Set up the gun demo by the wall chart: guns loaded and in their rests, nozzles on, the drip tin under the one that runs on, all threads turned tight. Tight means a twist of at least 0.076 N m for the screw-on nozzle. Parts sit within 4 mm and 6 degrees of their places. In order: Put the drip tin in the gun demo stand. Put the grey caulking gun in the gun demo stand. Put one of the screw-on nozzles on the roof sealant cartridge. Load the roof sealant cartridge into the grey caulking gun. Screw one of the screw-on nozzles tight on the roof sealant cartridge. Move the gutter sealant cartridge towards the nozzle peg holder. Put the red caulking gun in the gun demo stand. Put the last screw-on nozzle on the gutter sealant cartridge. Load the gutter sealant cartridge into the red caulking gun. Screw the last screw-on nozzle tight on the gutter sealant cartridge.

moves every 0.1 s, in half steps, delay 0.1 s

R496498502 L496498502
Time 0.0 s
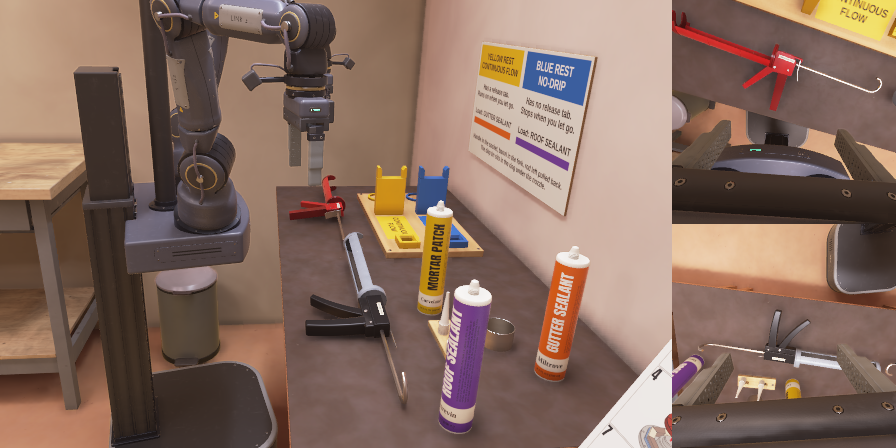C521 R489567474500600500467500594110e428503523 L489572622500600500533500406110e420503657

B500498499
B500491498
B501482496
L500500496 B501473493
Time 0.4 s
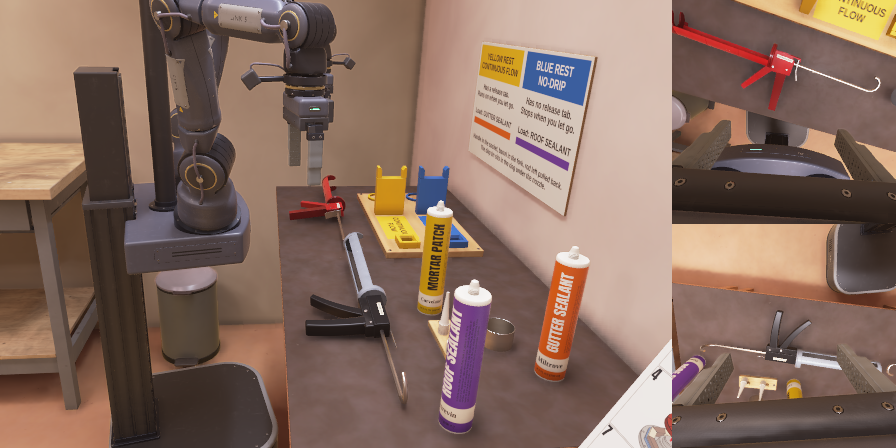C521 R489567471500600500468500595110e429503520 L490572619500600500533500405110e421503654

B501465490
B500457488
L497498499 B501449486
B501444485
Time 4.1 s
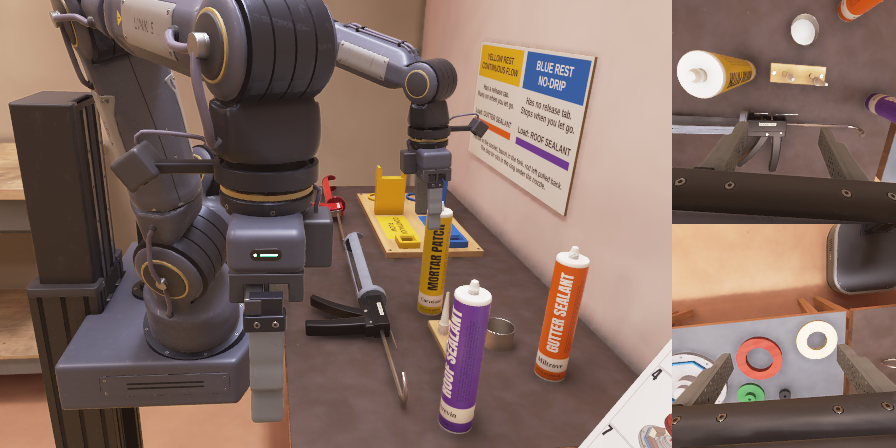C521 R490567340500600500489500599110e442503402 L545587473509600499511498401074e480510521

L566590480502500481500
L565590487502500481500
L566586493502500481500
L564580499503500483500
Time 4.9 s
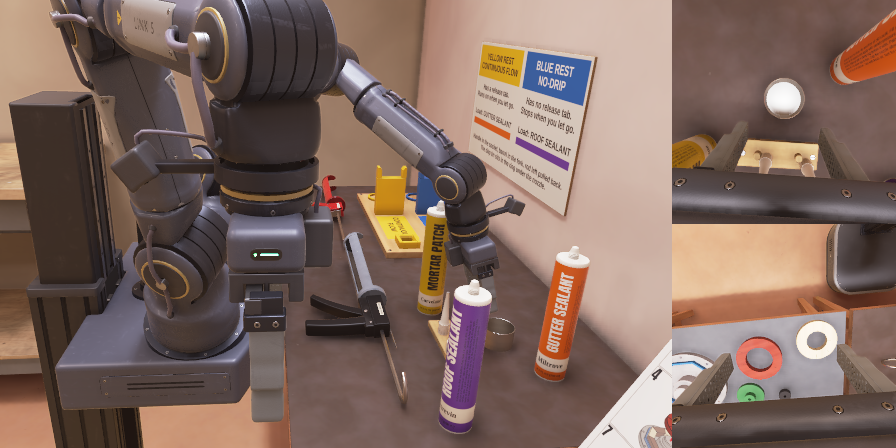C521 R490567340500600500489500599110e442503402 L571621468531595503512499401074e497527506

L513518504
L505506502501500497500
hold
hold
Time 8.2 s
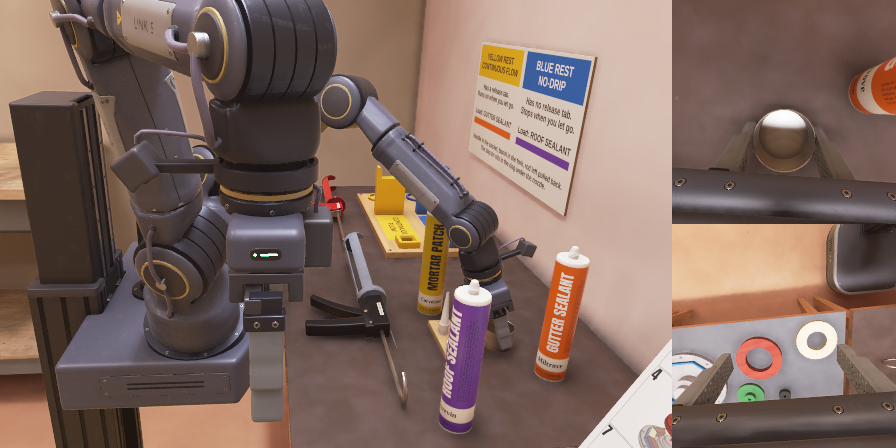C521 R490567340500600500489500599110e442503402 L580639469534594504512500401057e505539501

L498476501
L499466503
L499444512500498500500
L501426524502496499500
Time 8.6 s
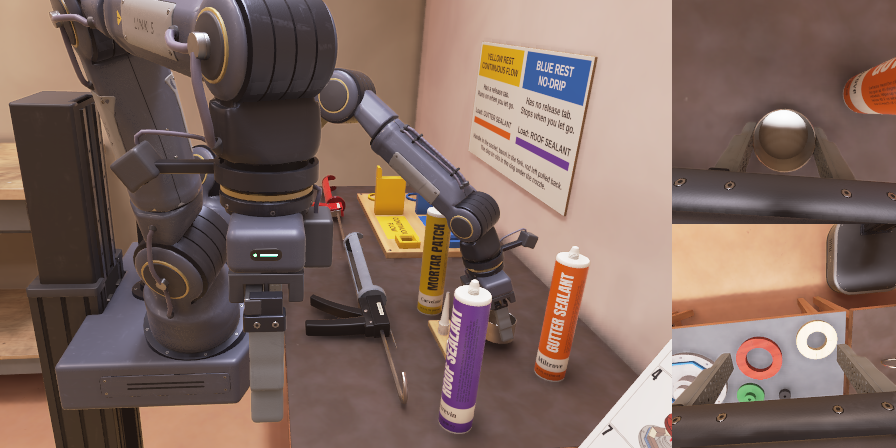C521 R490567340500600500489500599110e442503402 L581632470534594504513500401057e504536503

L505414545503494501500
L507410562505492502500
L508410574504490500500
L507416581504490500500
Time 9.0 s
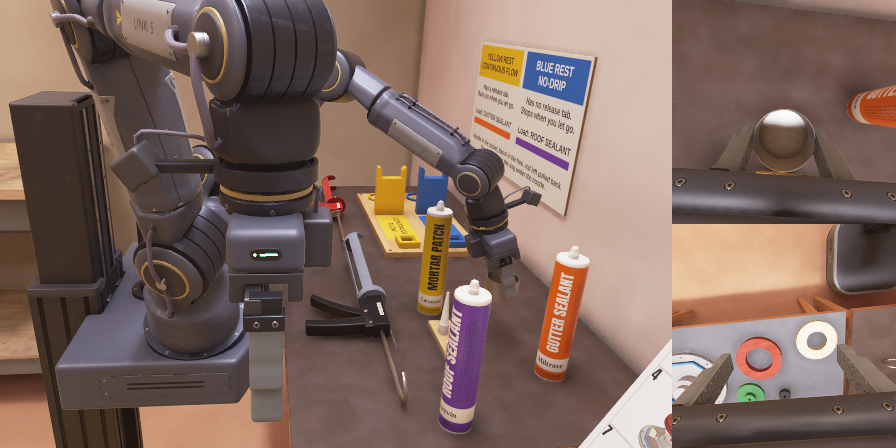C521 R490567340500600500489500599110e442503402 L582614481533594509518503402057e499527510

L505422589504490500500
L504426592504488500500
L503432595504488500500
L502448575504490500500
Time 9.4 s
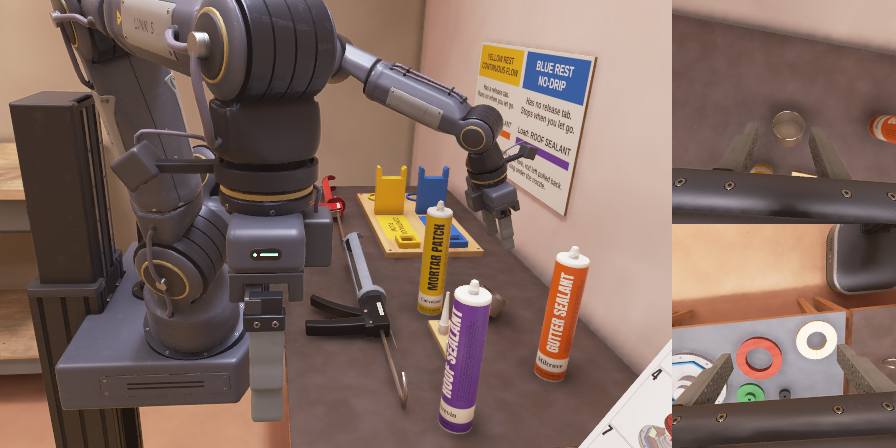C521 R490567340500600500489500599110e442503402 L583600498533594513525505403053e496522517

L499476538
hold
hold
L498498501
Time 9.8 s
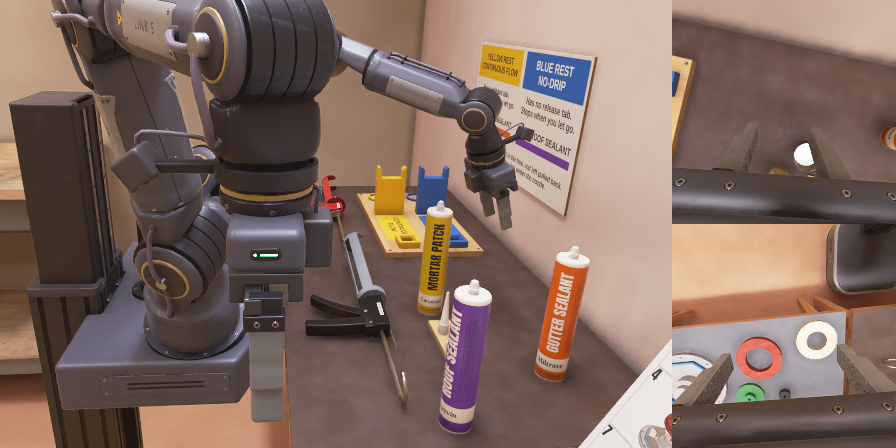C521 R490567340500600500489500599110e442503402 L583596505532593516528507404053e494519521

hold
hold
L493504490499496498521
L488510477499492498500
L488516463500484496500
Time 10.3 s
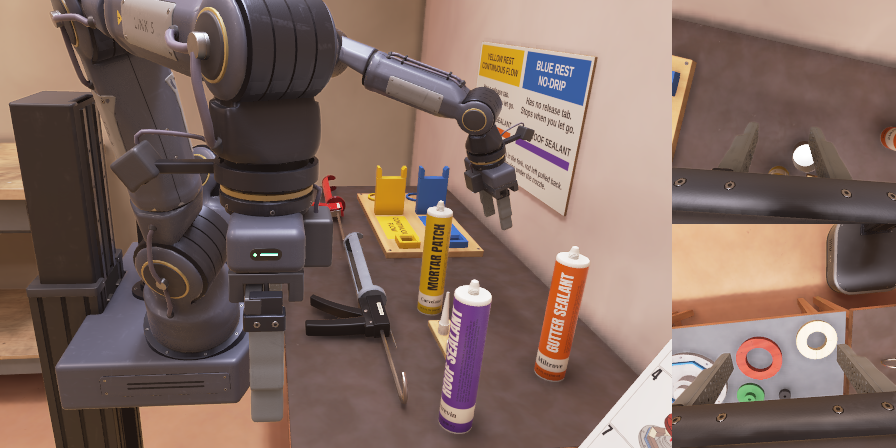C521 R490567341500600500489500599110e442503402 L583596504532593516529507404053e493519521

L490520458499476494500
L492526453498468492500
L495526451498464492500
L496524453498464492500
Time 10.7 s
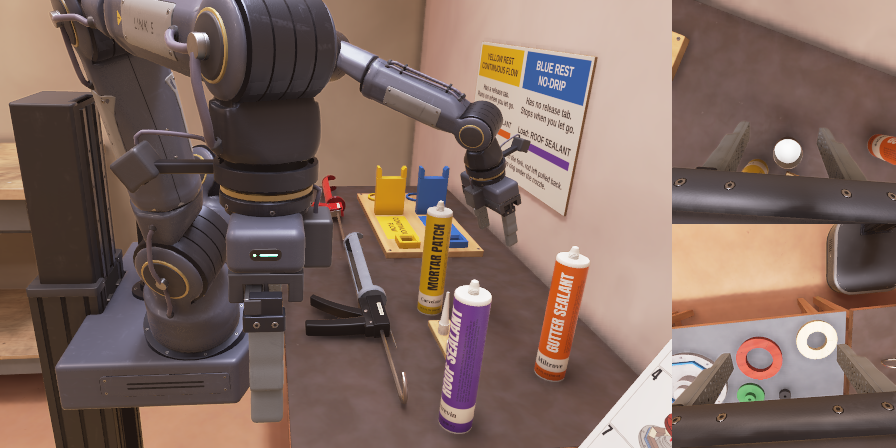C521 R490567340500600500489500599110e442503402 L581600495533592521544505410074e494521512

L496524457496464493500
L495524464496462493500
L494524470497462495500
L491524473496462496500
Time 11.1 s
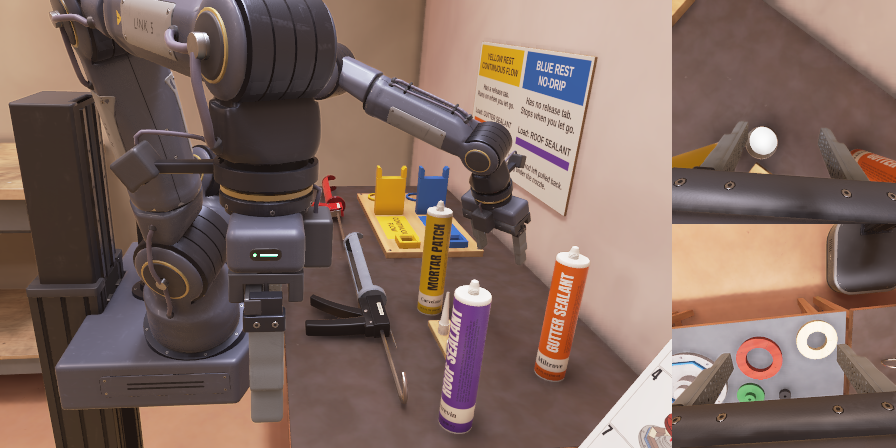C521 R490567340500600500489500599110e442503402 L581606486531591528567500426074e496527500

L489526479494462496500
L487526484494462496500
L484526490495462498500
L477528498496464500500
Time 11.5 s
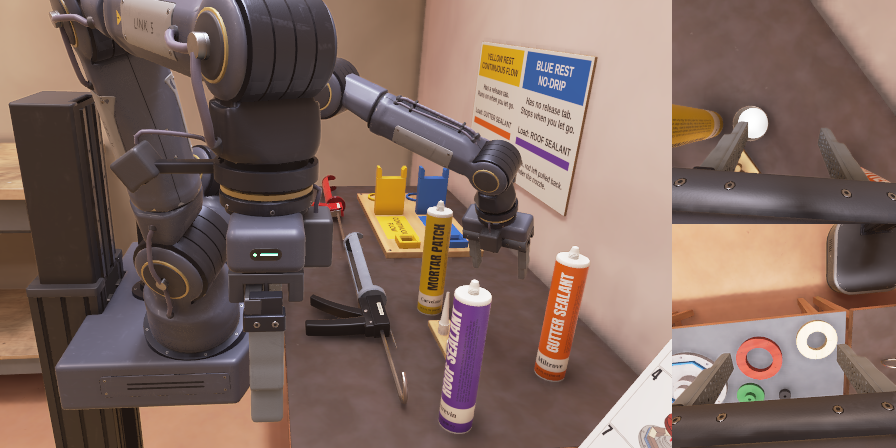C521 R490567340500600500489500599110e442503402 L580612480525591533585496447074e498534493

L473530505495464503500
L470534511494466505500
L468532516496470506500
L471530519496478506500
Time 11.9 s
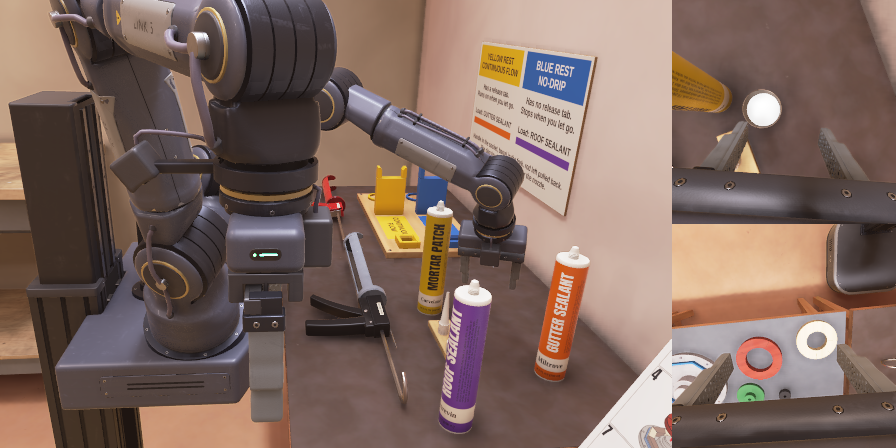C521 R490567340500600500489500599110e442503402 L574619481513593534597496474074e499538491

L478526518496484504500
L485522514497488504500
L491516509499494503500
L496510504
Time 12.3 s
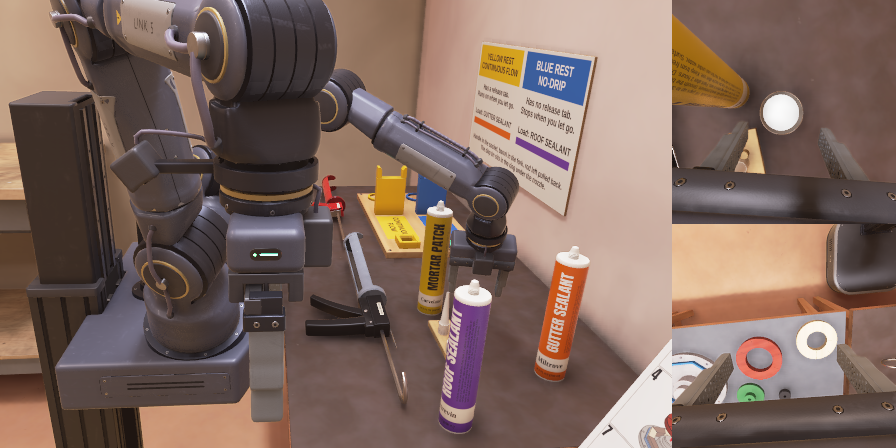C521 R490567340500600500489500599110e442503402 L570624484506594534599499485074e500538492

hold
hold
hold
L498508505500498500500
L499518512
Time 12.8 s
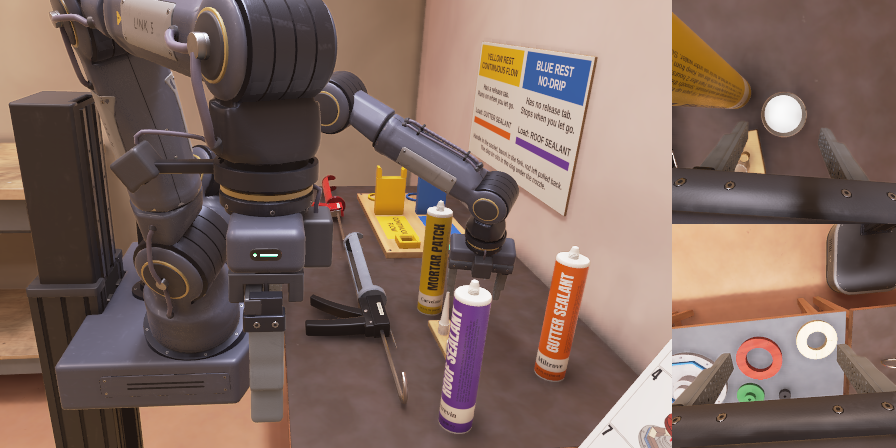C521 R490567340500600500489500599110e442503402 L570626484505594534599500486074e501539492

L499532516
L500540518
L500540518
L501536515500500500500
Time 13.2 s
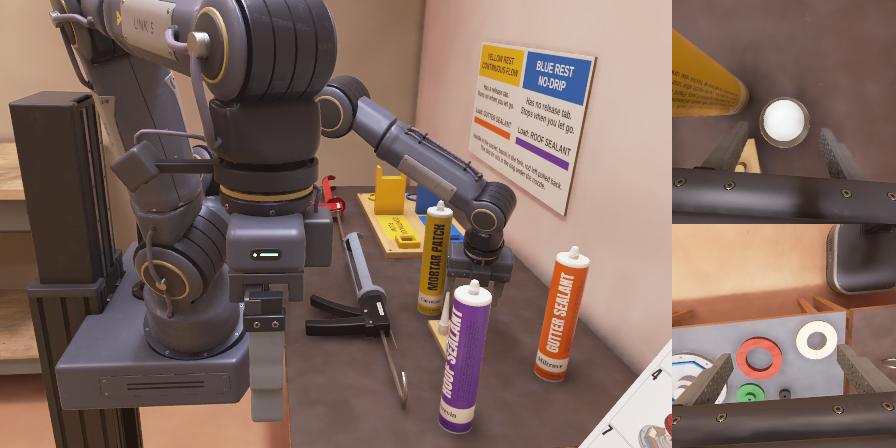C521 R490567340500600500489500599110e442503402 L570633487505594534599500487074e503542492

L499528512
L498520510
L499512507
L498508505
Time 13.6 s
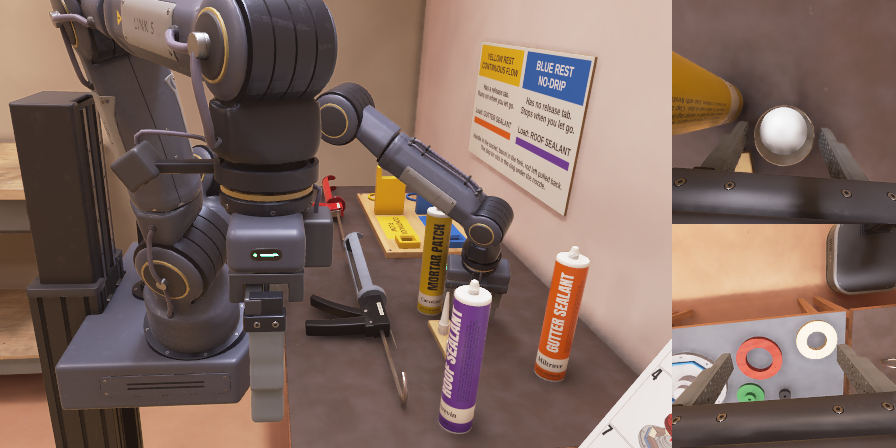C521 R490567340500600500489500599110e442503402 L570639489504594534599500487074e504544492

hold
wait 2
L498498501500500500479
hold
hold
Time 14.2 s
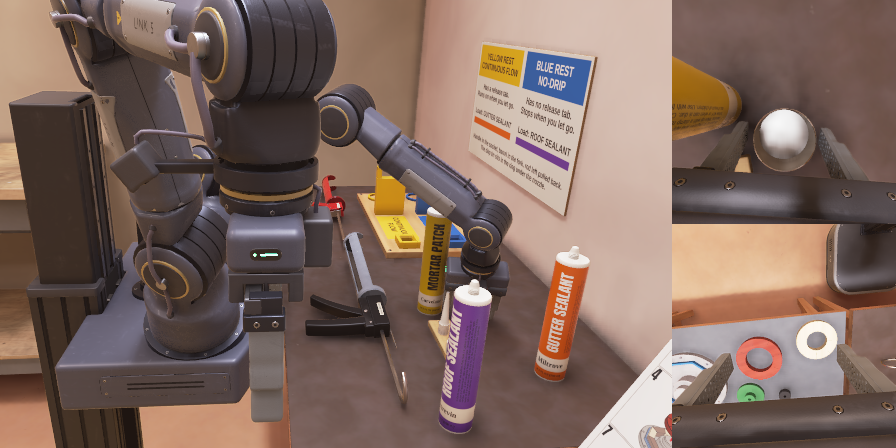C521 R490567340500600500489500599110e442503402 L570640489504594534599500487074e504544492

hold
hold
hold
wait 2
L498492501
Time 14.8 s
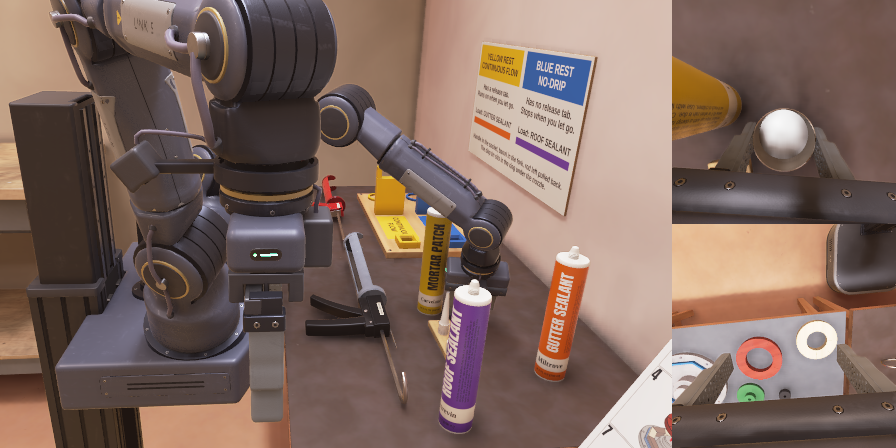C521 R490567340500600500489500599110e442503402 L570640489504594534599500487057e504544492

L498486501
L498476501
L500468504
L507456519508494503500
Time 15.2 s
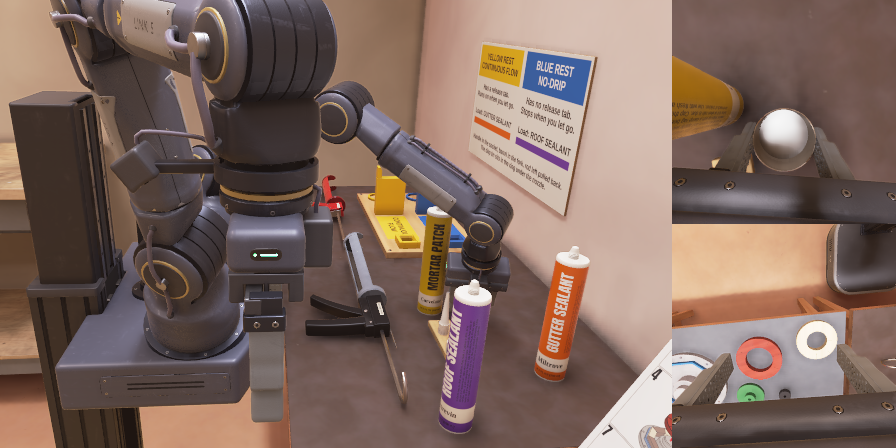C521 R490567340500600500489500599110e442503402 L571635490504594534599500486056e503542493

L517444538517490503500
L527436558522488504500
L531428574520488503500
L530426586518490504500
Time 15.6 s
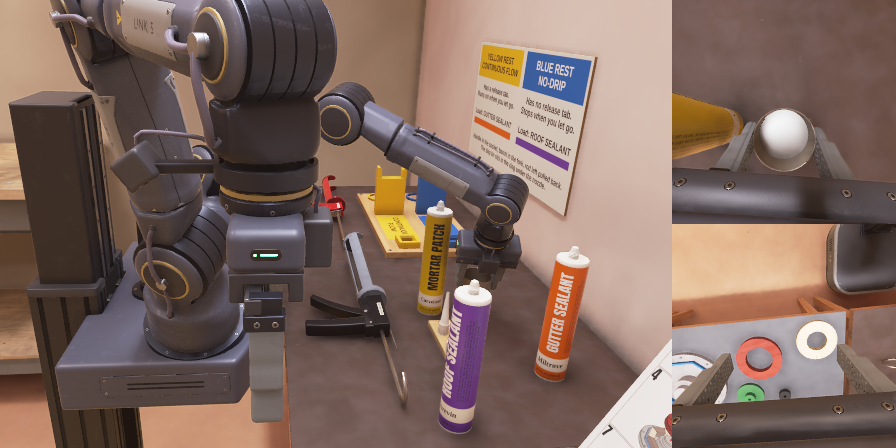C521 R490567340500600500489500599110e442503402 L575624498499589545600504494056e505544494

L527428589518492504500
L523430594515494504500
L517434592513494504500
L515436596513496503500
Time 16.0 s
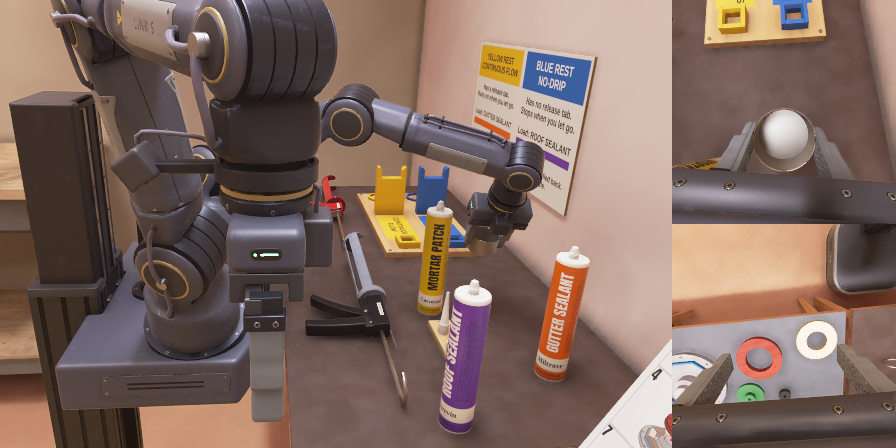C521 R490567340500600500489500599110e442503402 L581610517494584554600507500056e509545500

L512440599511496504500
L508442601509498504500
L504444606509500504500
L500450603508500503500
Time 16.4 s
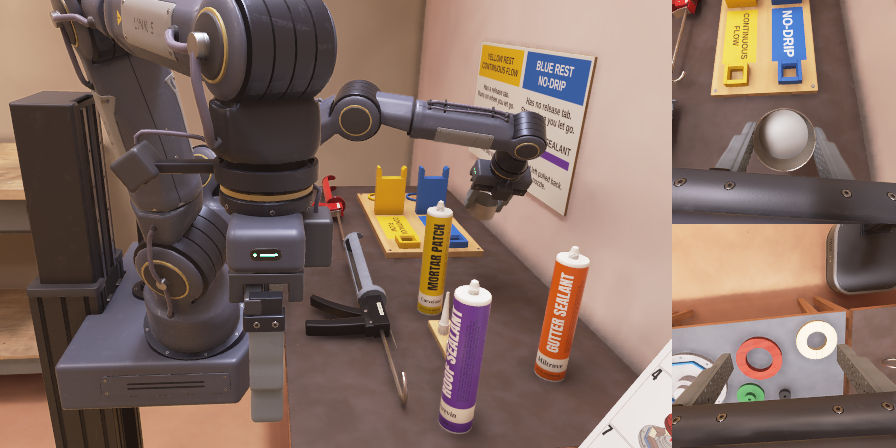C521 R490567340500600500489500599110e442503402 L583596540490579561599511503056e511544511

L497454605505502502500
L493458606504502503500
L489462611504504503500
L487466612504504503500
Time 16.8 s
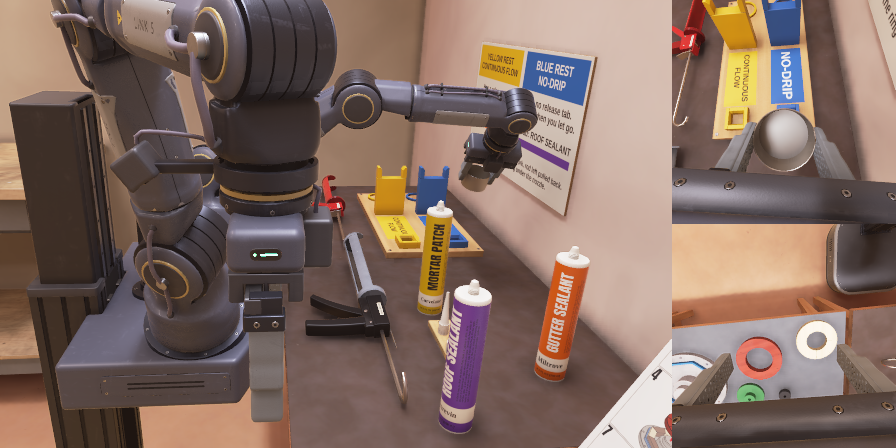C521 R490567340500600500489500599110e442503402 L582587562489576564599513502056e510539521

L483472609501506502500
L480478607499508503500
L475482611499508503500
L474488607496510502500
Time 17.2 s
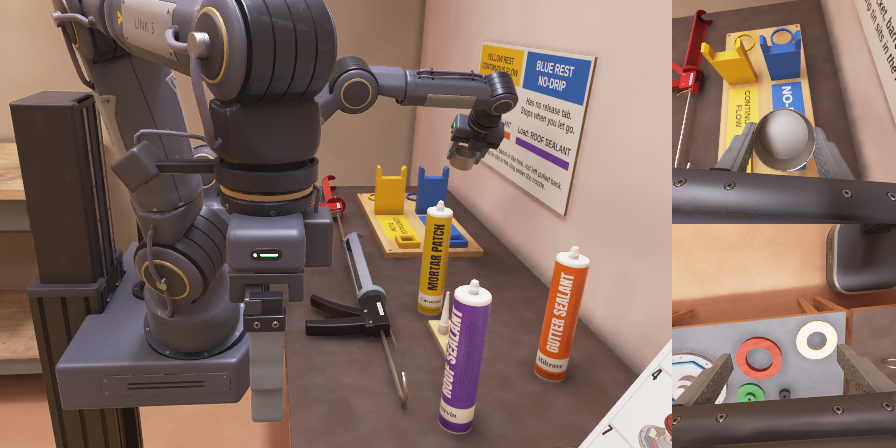C521 R490567340500600500489500599110e442503402 L578582585491576564599515497056e507534531

L471494607496510500500
L466500607494512501500
L466508605494512501500
L463514604494514501500
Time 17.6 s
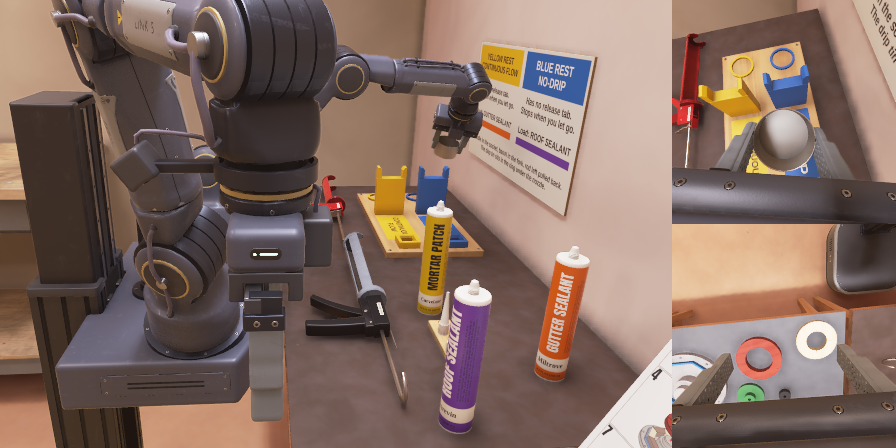C521 R490567341500600500489500599110e442503402 L573582605494578562598516489056e504531540

L461520600494514501500
L457526598491516500500
L456532594488516499500
L454538591488516499500
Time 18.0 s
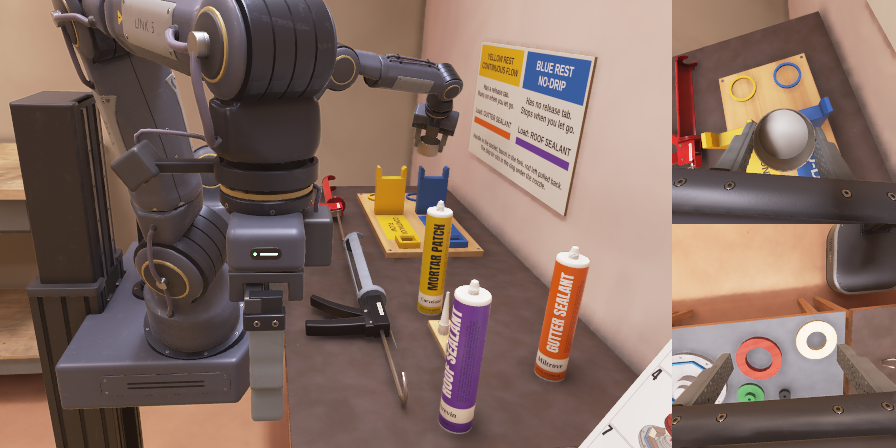C521 R490567341500600500489500599110e442503402 L563588629501583556596515476056e497528555

L454544586488518499500
L452552582488518499500
L452558578488518499500
L452562574487518497500
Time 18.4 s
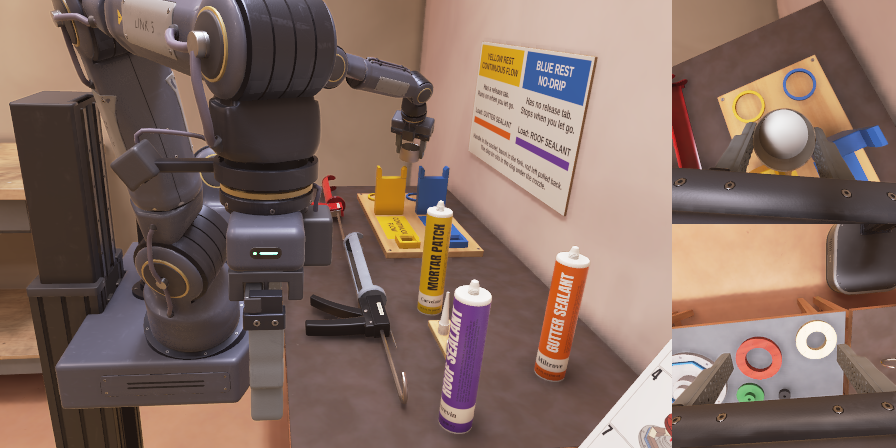C521 R490567341500600500489500599110e442503402 L554599646508587548592512462056e491531569

L454566568487520497500
L455574561486520498500
L455580554486520498500
L464576543487518497500
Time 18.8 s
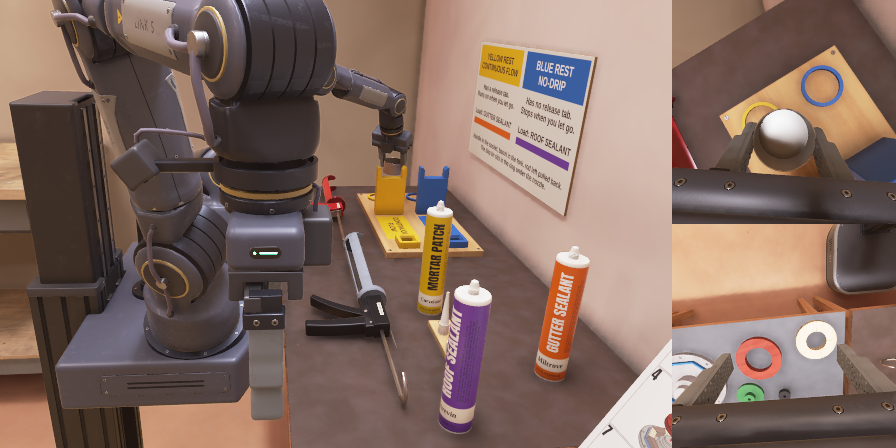C521 R490567341500600500489500599110e442503402 L545613658514591539586507450056e486536579

L469568531489516496500
L479560520490512498500
L486546512493510499500
L493534504496508500500
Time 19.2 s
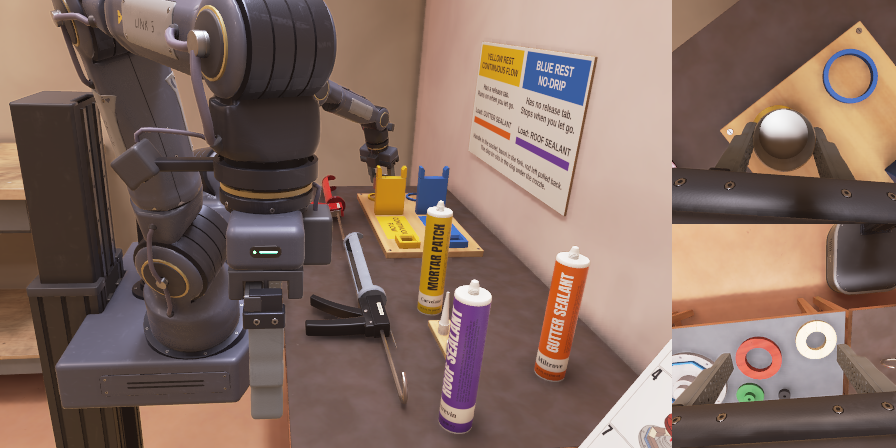C521 R490567341500600500489500599110e442503402 L540627665520594529581502441056e482545589

L496522500497506499500
hold
L497500499
L497498499
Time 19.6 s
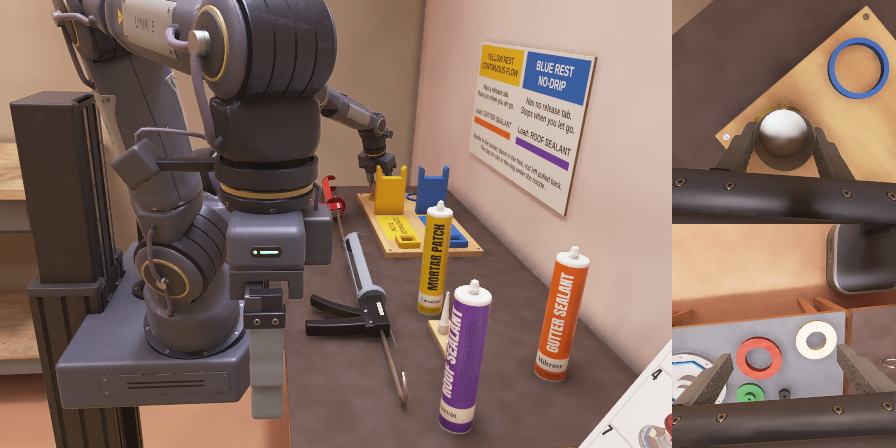C521 R490567341500600500489500599110e442503402 L539632665521594527579500438056e482548592

hold
hold
hold
L499498498
L500498496
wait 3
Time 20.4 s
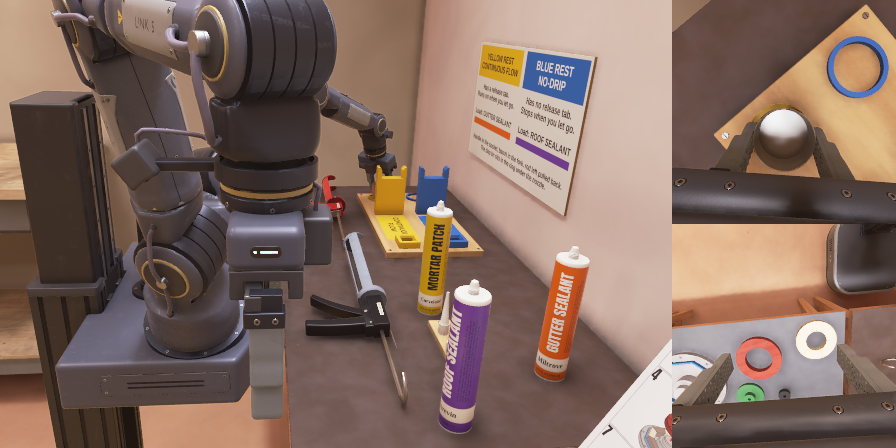C521 R490567341500600500489500599110e442503402 L539632665521594527579500438056e482548592

L497500499
L496504500
L494506501
L494508501
L496508500
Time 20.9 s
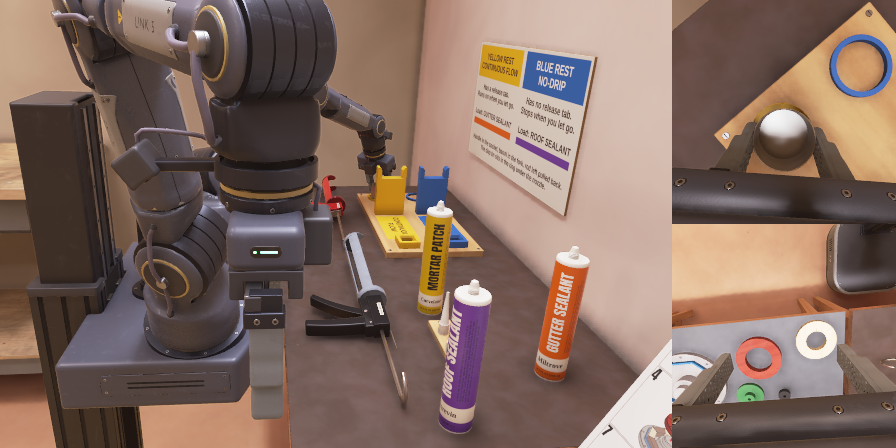C521 R490567341500600500489500599110e442503402 L539633665521594527579500438056e482548592

L497508499
L499506498
L499508498
L497506499
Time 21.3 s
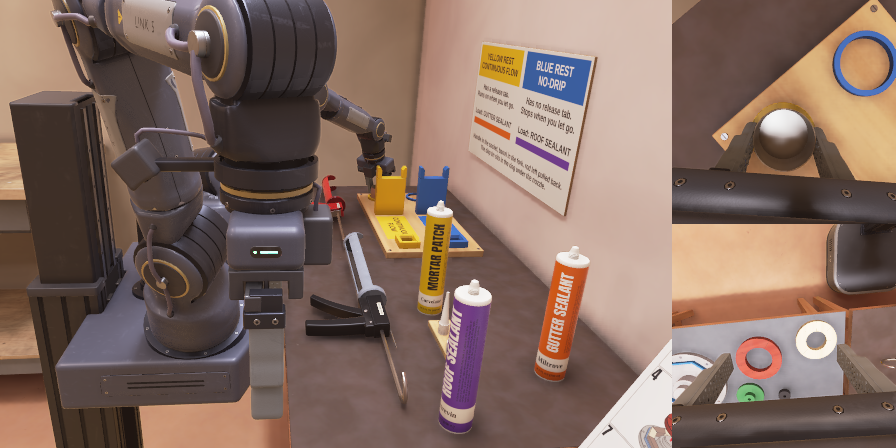C521 R490567341500600500489500599110e442503402 L539635665521594527579500438056e482549592

L497498499
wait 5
L499498498500500500518
hold
hold
L497498499
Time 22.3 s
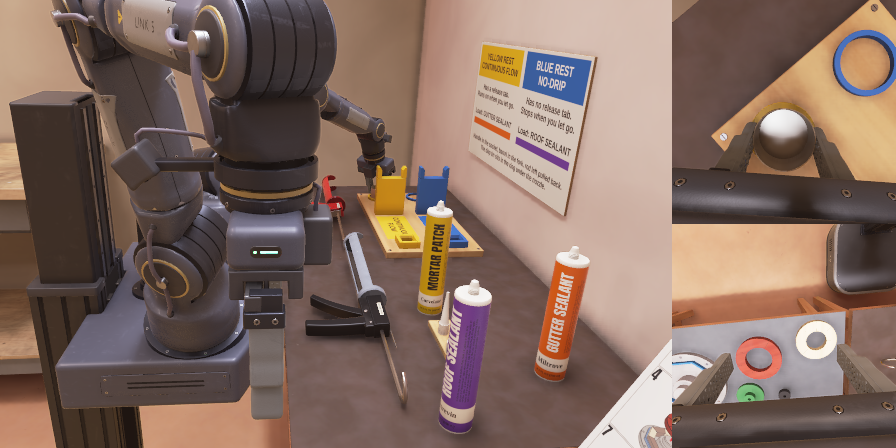C521 R490567341500600500489500599110e442503402 L539635665521594527579500438056e482549592

hold
hold
hold
L497492499
L496486496
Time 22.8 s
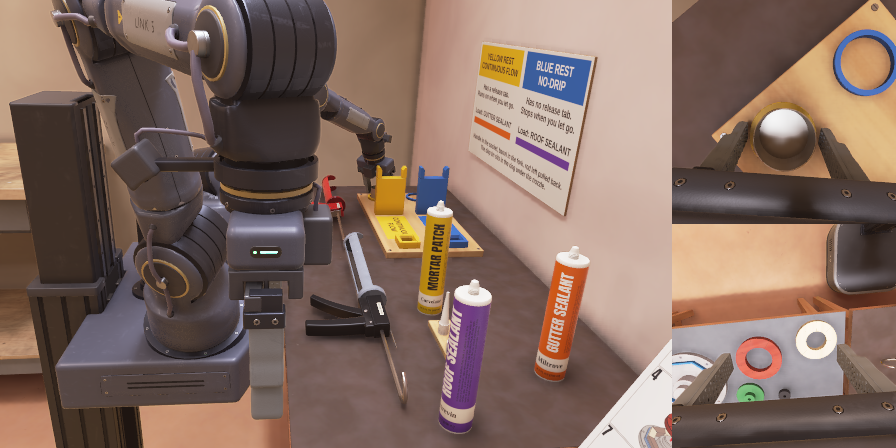C521 R490567341500600500489500599110e442503402 L539635665521594527579500438074e482549592

L494476492
L491468491
L490458489
L488454486499500498460
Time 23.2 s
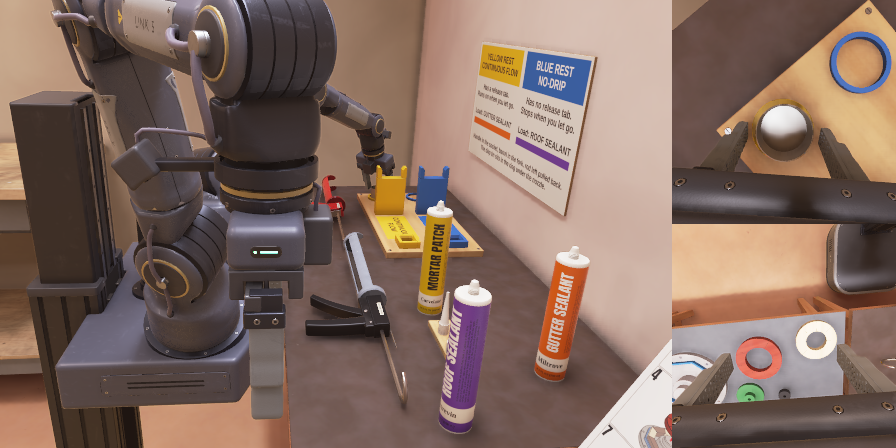C521 R490567341500600500489500599110e442503402 L537630664521594527579500438074e480544591

L486444480497502499460
L481434471496506502460
L477422458495508503463
L471412447494510501500
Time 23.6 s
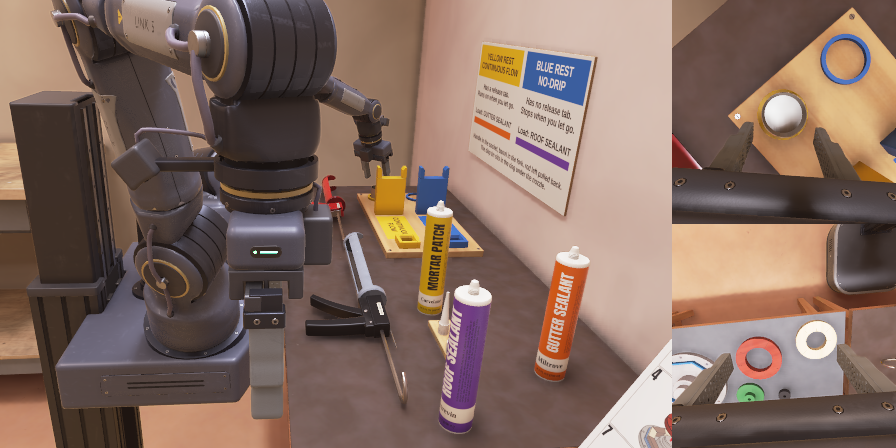C521 R490567341500600500489500599110e442503402 L535620660521594525577499437056e476537588

L468414438492512502500
L469418430493512504500
L470424423493512504500
L468428415491512505500
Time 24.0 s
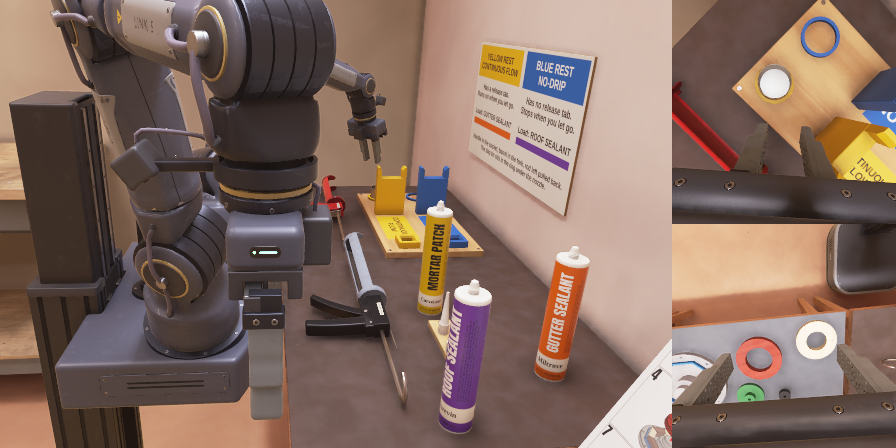C521 R490567341500600500489500599110e442503402 L528600645522596519571497430033e464519577

L468436411492514506500
L471444407495514507500
L475452401495512507500
L475458396493512508500
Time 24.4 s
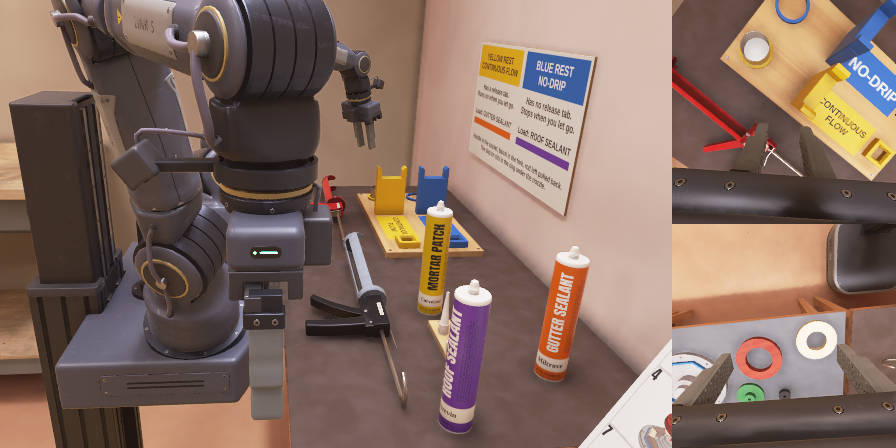C521 R490567341500600500489500599110e442503402 L523589629520597513565497424033e456512570

L476466395493514508500
L477472393493514508500
L480480389494514510500
L482488388496512509500
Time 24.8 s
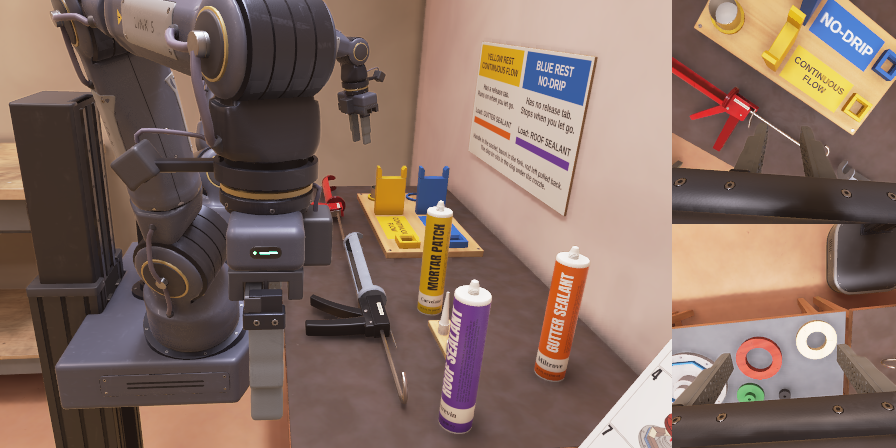C521 R490567341500600500489500599110e442503402 L518581604515599507557497418033e443505560

L483494387496512509500
L485498391495512512500
L487506390495512512500
L489510389496512511500
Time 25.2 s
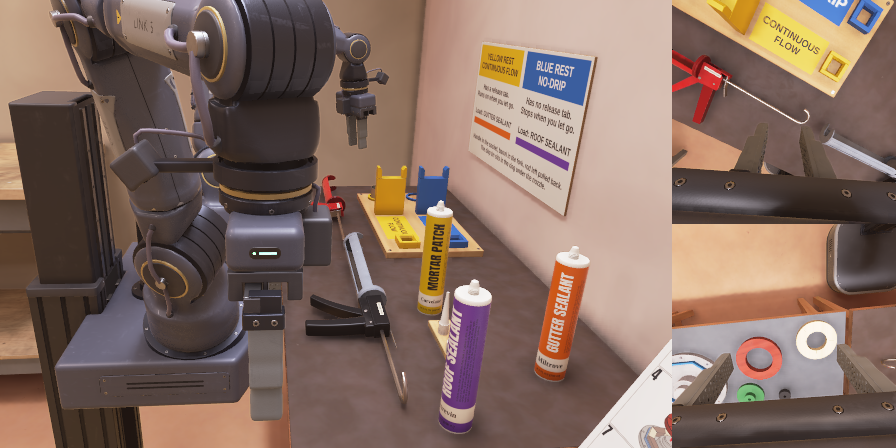C521 R490567341500600500489500599110e442503402 L515580583509600503551498414033e438504558

L490516391496512511500
L493520389496512513500
L495524393496510513500
L497526392496510513500
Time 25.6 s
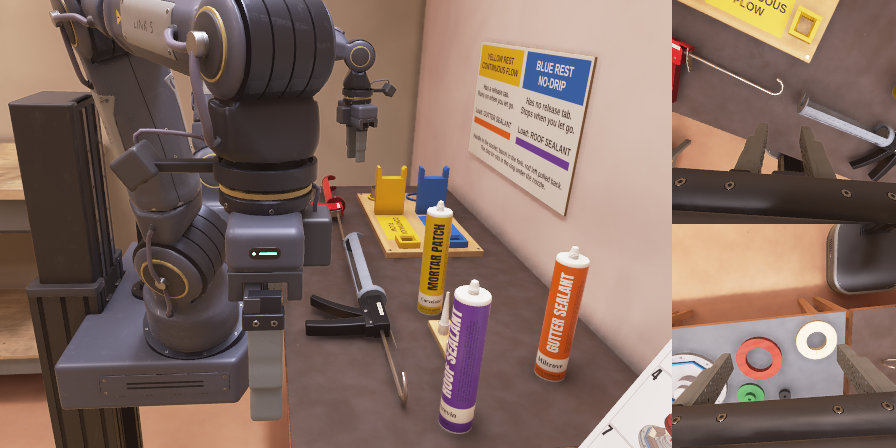C521 R490567341500600500489500599110e442503402 L514583560501600501543500410033e438504557

L495530393497510513500
L496532394497510513500
L498536398498510514500
L501538401496510515500
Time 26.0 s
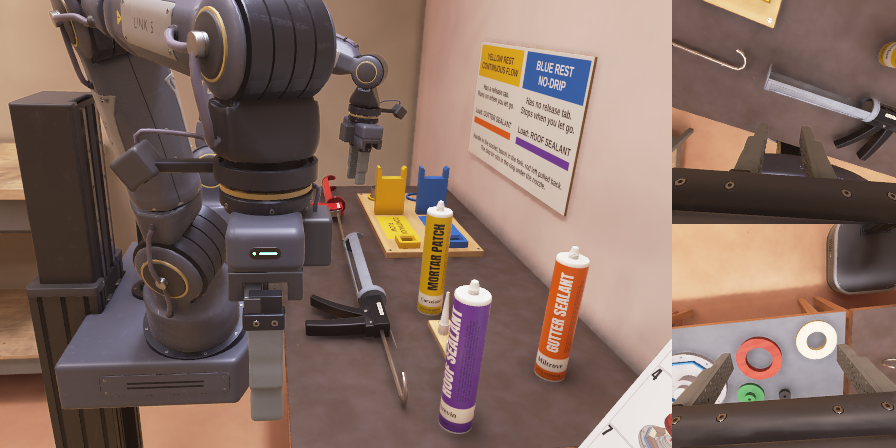C521 R490567341500600500489500599110e442503402 L513589537491600500536503407033e448505558

L502540398496510515500
L503542400496508513500
L502544402498508514500e593526471
L504546402496508515500
